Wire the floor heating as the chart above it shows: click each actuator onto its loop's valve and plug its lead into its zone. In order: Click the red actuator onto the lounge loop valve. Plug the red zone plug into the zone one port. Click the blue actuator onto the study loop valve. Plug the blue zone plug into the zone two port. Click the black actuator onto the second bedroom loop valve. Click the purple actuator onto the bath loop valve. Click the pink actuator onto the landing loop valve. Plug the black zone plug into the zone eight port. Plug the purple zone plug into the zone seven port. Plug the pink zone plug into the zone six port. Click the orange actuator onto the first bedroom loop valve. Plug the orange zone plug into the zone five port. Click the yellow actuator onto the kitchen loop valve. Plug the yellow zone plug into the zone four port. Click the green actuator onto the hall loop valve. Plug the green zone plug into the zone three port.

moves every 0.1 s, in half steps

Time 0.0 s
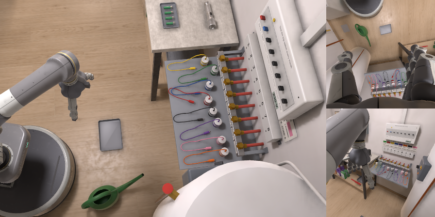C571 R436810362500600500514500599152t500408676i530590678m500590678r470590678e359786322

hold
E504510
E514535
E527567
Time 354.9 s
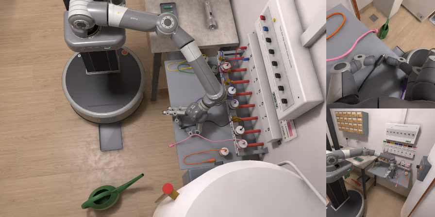C571 R554897353451577459427490567027t500474657i530625657m500525660r470622659e528822456

Rt500498501
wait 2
Rt500504501m500495500r500503498
hold
Rm500495500
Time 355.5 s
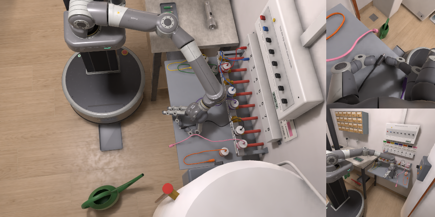C571 R554897353452578459427490568022t500476657i530625657m500521660r470624658e528822456

Rt500503501m500495500
Rt500503500m500495500
Rt500503500m500495500
Rt500503500m500495500
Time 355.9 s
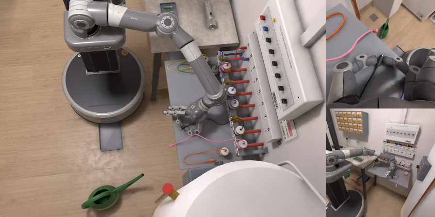C571 R554897353452578459427490568014t500479658i530625657m500516660r470625657e528822456

Rt500504500m500495500
Rm500500499
Rt500500499i500499501m500497498r500499501
Rt500502498i500495504m500493496r500494505
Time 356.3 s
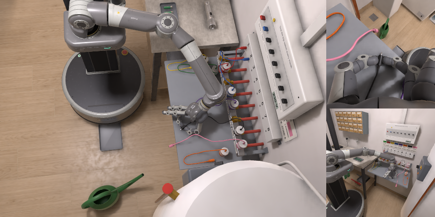C571 R554897353452578459427490568009t500482657i530625657m500514660r470624657e528822456

Rt500503498i500493506m500490495r500493506
Ri500493506r500492506
Rt500505499i500492506m500491496r500492506
Rt500505498i500492506r500492506
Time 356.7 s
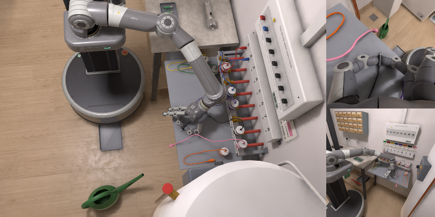C571 R554897353452577459427490568007t500482657i530616664m500512659r470616664e528822456

Ri500492506r500492505
Ri500492505m500491495r500492505
Ri500493504r500492505
Rr500492505
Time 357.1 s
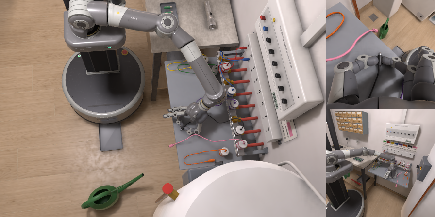C571 R554897353451577460427489567007t500482657i530605671m500512660r470612666e528822456

Ri500494503r500492505
R500496500i500494503r500492505
R499486498497496500500i500494503r500492505
R499482498494490502500t500506497i500495502m500490495r500492505
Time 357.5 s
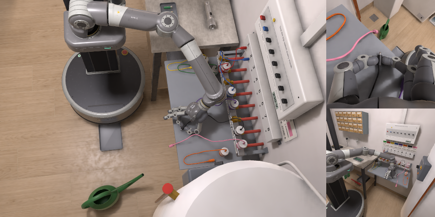C571 R554896353452577458425489565007t500482657i530599675m500512660r470606670e528821457

R498488497491480502500i500495502r500492505
R493496495490474503500t500504499m500493497r500492504
R492498496487470503500m500494497r500492504
R493498495482470504500t500504498
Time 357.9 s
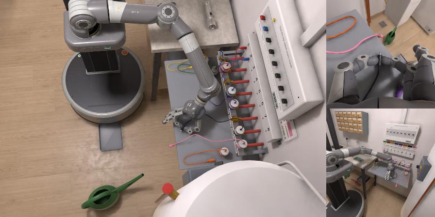C571 R553894351461572443414493550007t500482658i530595676m500512660r470597675e528821470

R493502495480472503500t500505498m500492496
R492504493478474505500t500506497m500491495
R491504495477476503500m500490495
R492504496480478500500m500491495
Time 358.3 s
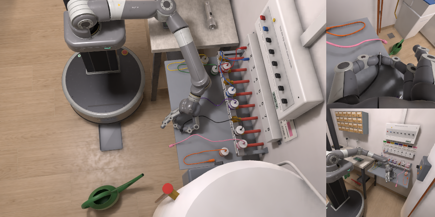C571 R551895350472560425406497533006t500482658i530595676m500512660r470595676e525827484

R495504497486484501500m500490495
R495502497490490500500t500504498m500493496r500499500
Rt500503499i500501500m500496498r500501500
Ri500504498r500504498
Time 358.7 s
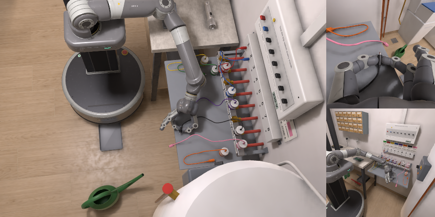C571 R551895349477556420404499527007t500482658i530596676m500512661r470596676e524831489

Ri500505498r500505498
Ri500505497r500505497
hold
R500500500
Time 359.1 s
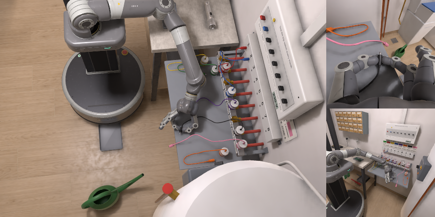C571 R551895349477556420404499527007t500482658i530601673m500512661r470601673e524831489

hold
hold
R500502500
Ri500501500r500501500
hold
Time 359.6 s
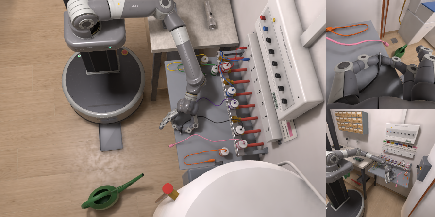C571 R551896349477556420404499527007t500482658i530602673m500512661r470602673e523831489

hold
Rt500502499i500502499r500502499
Ri500504498m500497498r500504498
Ri500506497r500505497
Ri500505497r500505497
Ri500504498r500504497
hold
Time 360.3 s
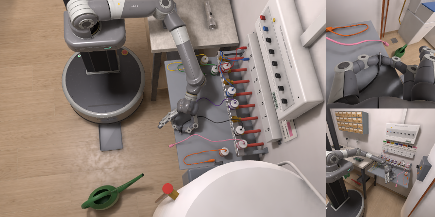C571 R551896349477556420404499527007t500482658i530609669m500512661r470608669e523831489

R498502501
R500504503i500503498r500502499
R502506506500498500500t500501499i500504497m500498499r500503499
R502506509i500504497r500503498
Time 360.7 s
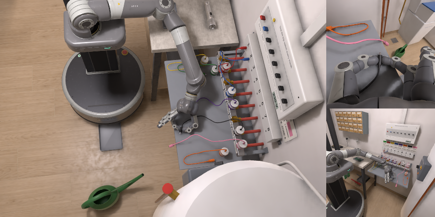C571 R551896350477556420404499526007t500482658i530612667m500512661r470611667e523832490

R501504507500498500500i500503497
R501506507r500502499
R501506507500498500500i500500499r500502499
R501508507r500501499
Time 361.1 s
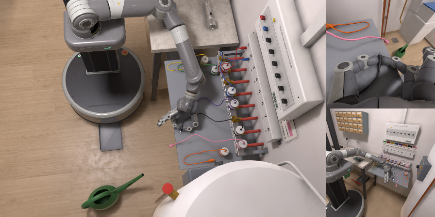C571 R551897351479556420403499525007t500482658i530614665m500512660r470614666e523832492

Rr500501499
Ri500501500r500501499
hold
hold
R500506503t500501500m500499500
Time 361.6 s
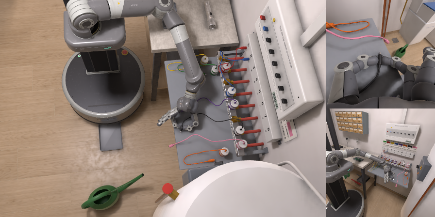C571 R552897352479556420403499525007t500482658i530615665m500512661r470615665e523832492

R499506506t500500501m500499500
R501506507t500499500m500501500
R501506507
hold
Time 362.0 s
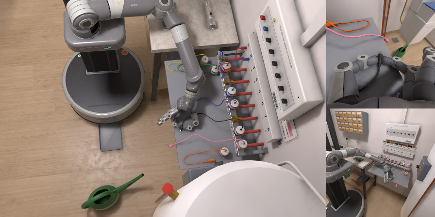C571 R552897353479556420403499525010t500481658i530615665m500514661r470615665e522832493

hold
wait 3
Rt500501500i500510492m500498499r500510492
Rt500503499i500507494m500495497r500508494
Rt500505498i500498501m500491495r500499501
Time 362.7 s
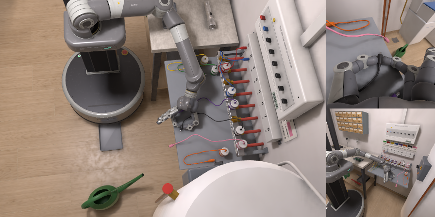C571 R552897353479556420403499525009t500481657i530621660m500513660r470622660e522832493

Rt500507498i500492506m500490495r500492506
Ri500492506
Rt500506498i500492505r500492506
Ri500492505r500492505
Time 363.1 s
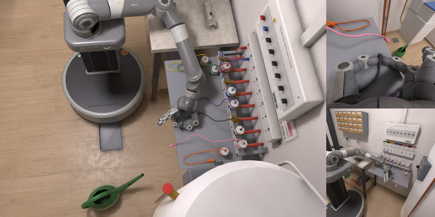C571 R552897353479556420403499525007t500482657i530612666m500513660r470613666e522832493

Ri500492505r500492505e502492499
Ri500492505r500492505e505478496
Ri500492505r500492505e507476492
R498498501i500491504r500492504
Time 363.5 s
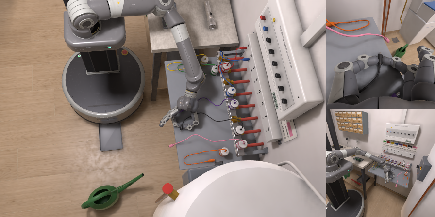C571 R552897353479556420403499525007t500482657i530603672m500513660r470603673e523829492

R500480500501498502500i500493504r500496502e502472503
R506454501501490504500t500504498i500495502m500492496r500497501e503454508
R518432504501478507500t500502499i500497502m500494497r500496501
R529418508501466512500i500501500m500496498r500498500
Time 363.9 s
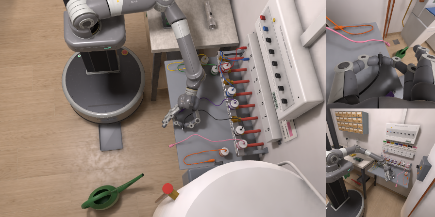C571 R553891353482556419402496519007t500483657i530596676m500513660r470598675e524819494

R535414508501458514500i500503499m500495497r500501499e493348498
R535416503499452518500t500504498i500502499m500493496r500502499e486340486
R543412497499444521500i500499500m500492496r500500501e478358479
R540418489496444521500t500505498r500499501
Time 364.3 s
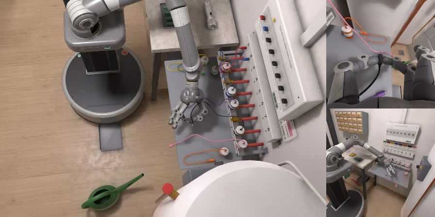C571 R563869354507555417404482480007t500482657i530597675m500513660r470597675e521788492

R536426482493444521500t500505497i500498501m500491495r500498501
R533432477490446520500r500498501
R532434472489446519500t500506497m500490495
R533438471486444518500i500499500
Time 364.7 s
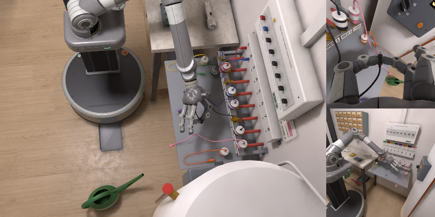C571 R571854349532553422425464445007t500483657i530595676m500513660r470595676e514766481

R535442467484444518500
R538446467482446516500
R544450465480446516500e469456415
R548454464476446514500e478476421
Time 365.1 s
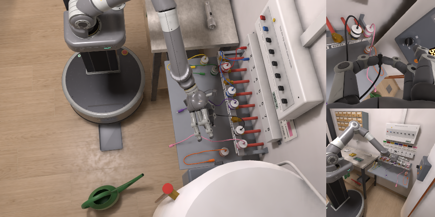C571 R581842343556549433459446426007t500483657i530594676m500513660r470595676e507753463

R556462464474448513500e492496425
R564468462472450509500e505518429
R574478465469452506500e519540437
R578488469470458504500e525552442
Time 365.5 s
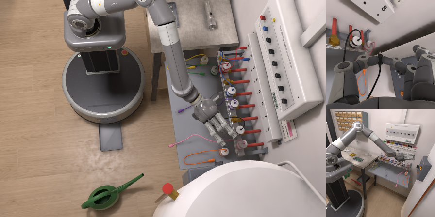C571 R596834336576541449493428431007t500483657i530594676m500513660r470595676e507756448

R578496477476466501500e527556451
R574500485480474498500e527558461
R569504491485482497500e525554470
R565508495488486497500e521550475
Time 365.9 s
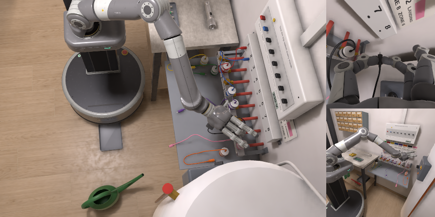C571 R613833332585535460507417444007t500483657i530594676m500513660r470595676e512767439

R560508499490490497500e520548480
R554510501492494496500
R548510503493496498500
R537508502496498498500r500499500
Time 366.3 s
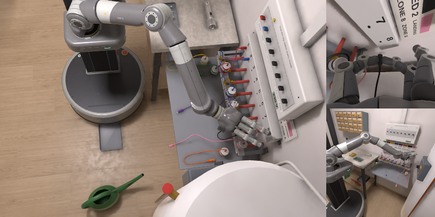C571 R625834333588531464510414450007t500483657i530594676m500513660r470595676e516776435

Rt500504498m500493496
R503502500t500503499m500494498
Rt500502499i500503499m500495498r500503498
Ri500505498r500506498
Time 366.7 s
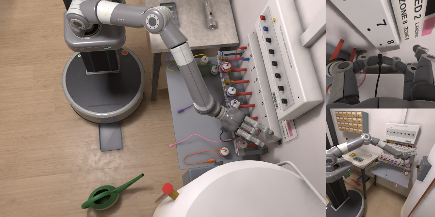C571 R627835333588530464510413451007t500482657i530595676m500513661r470594676e516778435

Ri500506497r500506497
Rr500505498
hold
hold
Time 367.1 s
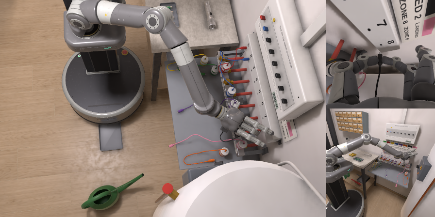C571 R627835333588530464509413451008t500482657i530601673m500513661r470601673e516778435

R506498501t500505498i500503499m500491495r500502499
R515498503500500497500t500508496i500501499m500486492r500500499
R521500504501502494500t500509495i500497501m500485491r500497501
R522500503501502494500t500510495i500495503m500485491r500495502
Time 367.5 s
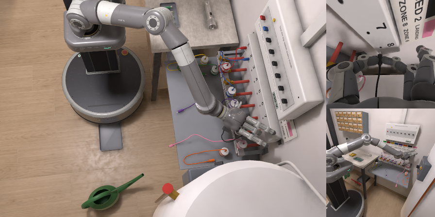C571 R630835333589529463508413451007t500483657i530601673m500512660r470601673e517780435

R518498504i500495503m500484491r500495503
Ri500496502r500496502
Ri500497501r500497502
hold
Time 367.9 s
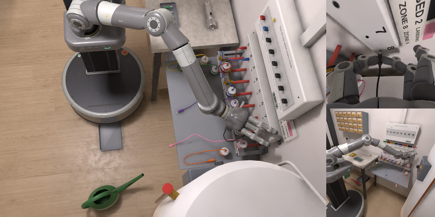C571 R633835334589528463506413450007t500483657i530596676m500513661r470596675e517781434

hold
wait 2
R503498500
R508498501
R511500501
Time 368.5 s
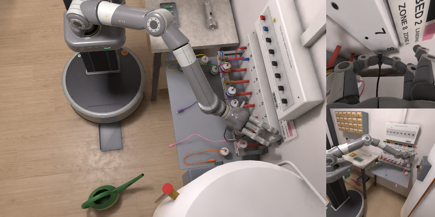C571 R634835334589527463506413451007t500483657i530595676m500513661r470595676e517782434

R510500500
R506498501e505510503
Rt500512494i500499500m500481488e505508506
Rt500513493m500478486
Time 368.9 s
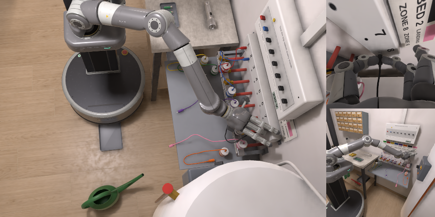C571 R635835334589528463507413451006t500483657i530595676m500513661r470595676e518783434

Rt500515491m500475483
Rt500517490m500472481
Rt500519488m500470478
R506498501t500520488m500469477r500499500
R510498503
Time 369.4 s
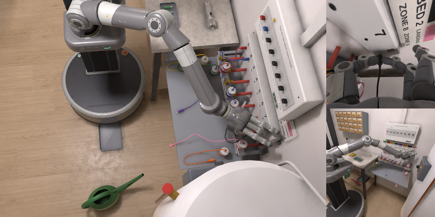C571 R635835334589528463506413451006t500483658i530594676m500512661r470594676e518783434

R517498505
R522498505500500497500
R523498507
R518496506
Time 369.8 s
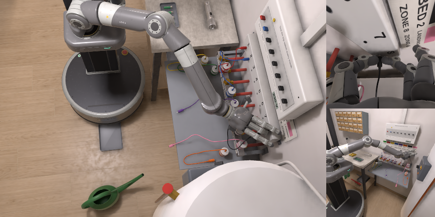C571 R637835334589527463506413450006t500483658i530594676m500512660r470594676e518785434

hold
hold
hold
hold
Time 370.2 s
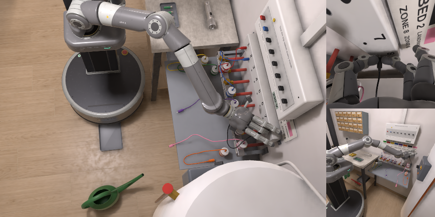C571 R637835334589527463506413450006t500483658i530594676m500512660r470594676e518785434

hold
hold
hold
hold
hold
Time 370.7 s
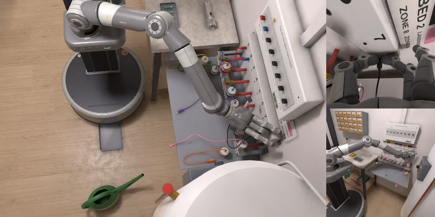C571 R637835334589527463506413450006t500483658i530594676m500512660r470594676e518785434

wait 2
Rt500521486m500469477
hold
R504498505t500519488i500500501m500472480
R492498503t500516490i500499501m500476484r500499500
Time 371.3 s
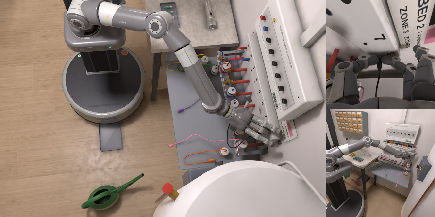C571 R637835334589527463506413450006t500483659i530595676m500512661r470594676e518785434

R476496501500500500500t500513492m500480488
R453496496501504502500t500511494m500484491
R435494492502508503500t500508495i500499500m500488493r500499501
R417490489504512505500t500506497i500498501m500491496e488448533
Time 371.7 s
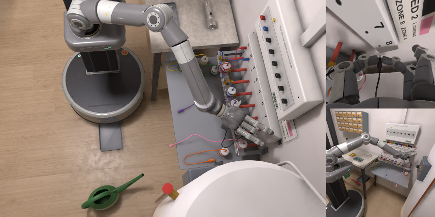C571 R628834333587528460505414450006t500483659i530593677m500512661r470593677e517778437

R404488491507518505500i500499500m500491495r500500501e485442542
R401490497511526504500t500507496i500501500m500490494r500501500e481438550
R401496504515534506500i500502499m500489494r500501499e479440557
R405504511522544505500t500508496e477442564
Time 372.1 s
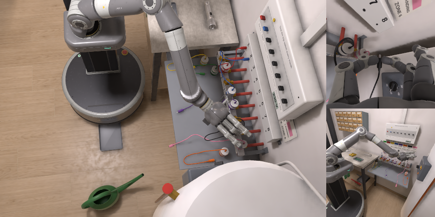C571 R604833333575536445495419441006t500483659i530594677m500512661r470593677e513765448

R408510519527550505500m500488493r500501499e477448564
R416514523530554502500e477456559
R425518524530556499500
R430524524529556495500t500508495
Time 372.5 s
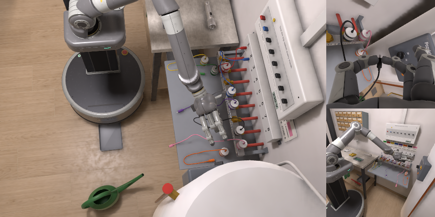C571 R585837338550549429468434432006t500483659i530594676m500512661r470594676e508755461

R436530525528556493500
R440536524524558491500
R443542525523558490500
R447546524520558487500
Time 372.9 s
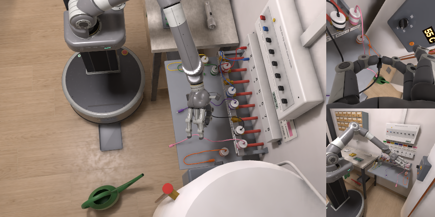C571 R573844342526559424439449439006t500483659i530594676m500512661r470594676e509756469

R448548521519558485500
R450552521516558485500e524538517
R453554522512560483500e526544513
R456556519511560481500e529552511
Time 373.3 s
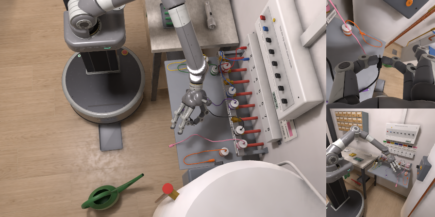C571 R560857348498567426410467472006t500483659i530594676m500512661r470594676e514764473

R460560517508560481500e531556504
R466564514506558482500e530560496
R470564511505558483500
R477564506502556486500
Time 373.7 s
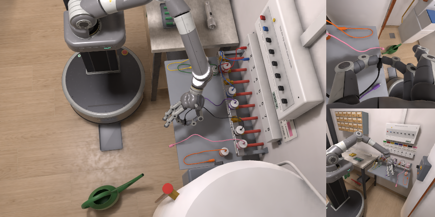C571 R552871351476572435403481515006t500483659i530594676m500512661r470594676e521778473

R486564501500552487500
R496562498500548490500
R501558494499544493500
R502556493498536494500
